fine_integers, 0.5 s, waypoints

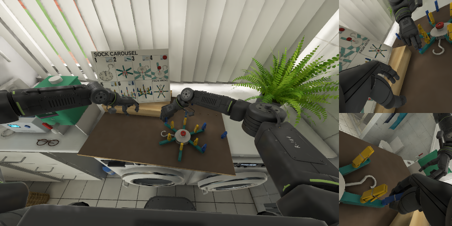R 527 42 61, 11 20 -97, -38 91 14, 1, tips 10 32 104, 20 46 104, 6 45 104, -8 36 47, -19 35 42. L 524 221 124, 0 0 -100, -71 70 0, 36, tips 12 -15 104, 20 -63 105, 6 -64 105, -8 -34 55, -18 -33 50. Base. Head 2 49. Camera 132 5 584, 65 2 -76, 4 -100 0
52688,4237,6133,-5694,29260,2615,97,973,3178,10431,1976,4593,10437,590,4476,10427,-850,3613,4652,-1867,3518,4220,52424,22088,12411,12060,-28972,11,3580,1238,-1506,10441,2019,-6328,10522,581,-6363,10527,-803,-3373,5530,-1776,-3290,4977,0,0,0,390,8596

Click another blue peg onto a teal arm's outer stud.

52723,4242,6118,-5690,29274,2590,0,1662,5184,9631,1687,3447,9956,480,3771,10025,-894,3546,4705,-1757,3436,4280,52451,22066,12398,12060,-28970,-14,3525,1251,-1518,10442,2018,-6332,10520,580,-6330,10523,-803,-3371,5503,-1746,-3327,4889,-5,-8,-4,387,8595
